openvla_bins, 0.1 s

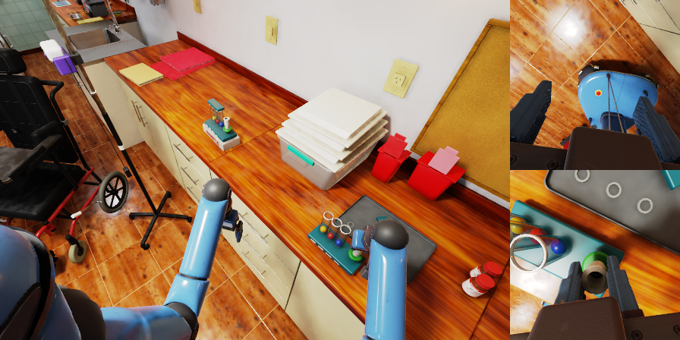R 331 243 776, 9 40 91, 97 17 -17, 28. L -103 213 828, 0 69 73, 96 20 -19, 94. Base. Camera 829, 0 -69 -73

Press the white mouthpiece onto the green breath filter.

127 128 129 128 128 128 1 128 128 128 128 128 128 255 128 128 128
